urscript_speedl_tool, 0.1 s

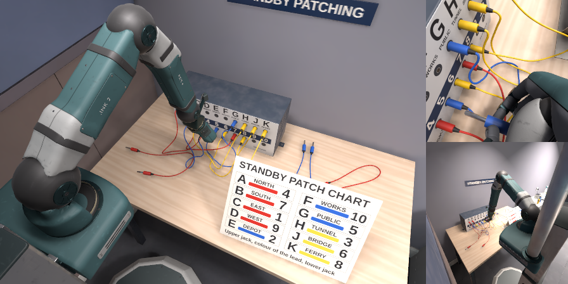R -75 824 761, -25 69 68, 64 64 -42, 2, tips 19 33 107, 18 56 110, 7 45 63. Base. Camera 963, -3 76 65, 100 5 0

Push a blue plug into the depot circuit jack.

speedl(in_tool([0.099, 0.007, 0.078, 0.02, -0.01, 0.02]), a=5)
rq_move(255)
set_thumb([0.000, 0.000, 0.000])
set_index([0.000, 0.000, 0.000])
set_middle([0.000, 0.000, 0.000])
set_base([0.000, 0.000, 0.00])
